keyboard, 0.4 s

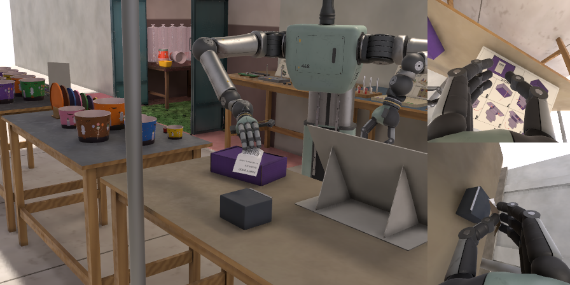R 127 431 1589, 8 32 -94, -11 -94 -33, 0, tips 0 -7 144, 23 6 146, 0 7 147, -23 4 145. L 553 455 1699, -40 89 -20, 82 24 -52, 22, tips 0 21 145, 23 -19 146, 0 -19 146, -23 -19 146. Base. Camera 625, 0 25 97, 100 -1 0

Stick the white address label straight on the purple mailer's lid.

R> d9 f1 w22 q4 L> x1
